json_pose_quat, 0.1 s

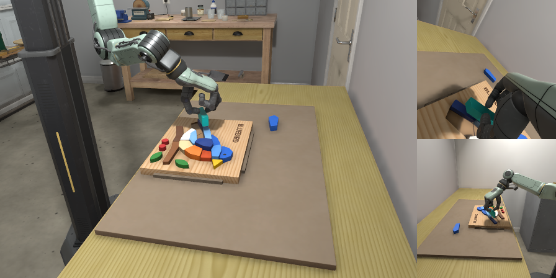R 428 -319 95, 3 2 -100, 99 14 4, 6, tips 22 37 129, 24 71 131, 8 54 76, -13 51 68. Base. Camera 390 -1269 509, 5 88 -47, 100 -7 -4
{"arm": {"position": [0.428, -0.319, 0.095], "rotation": [0.008, 0.654, 0.756, 0.017], "gripper": 0.006, "thumb": [0.022, 0.037, 0.129], "index": [0.024, 0.071, 0.131], "middle": [0.008, 0.054, 0.076], "ring": [-0.013, 0.051, 0.068]}, "base": [0.000, 0.000, 0.000]}

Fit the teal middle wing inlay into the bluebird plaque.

{"arm": {"position": [0.421, -0.353, 0.095], "rotation": [0.010, 0.683, 0.730, 0.012], "gripper": 0.000, "thumb": [0.023, 0.044, 0.126], "index": [0.025, 0.065, 0.128]}}
